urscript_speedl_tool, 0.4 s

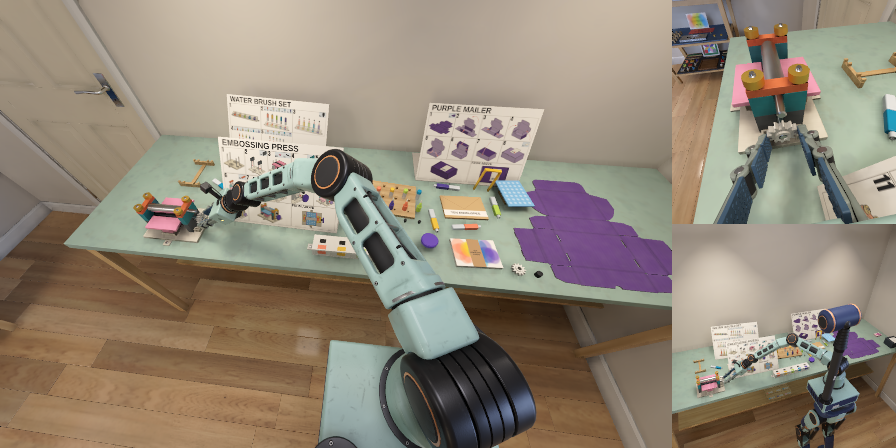R -462 696 549, -75 63 19, 11 -17 98, 40. Base. Head 6 53. Camera 754, 0 80 60, 100 0 0

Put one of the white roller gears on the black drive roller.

speedl(in_tool([0.016, 0.000, 0.019, 0.00, 0.00, 0.00]), a=5)
rq_move(198)
set_base([0.000, 0.000, 0.000])
set_head([0.00, 0.00])
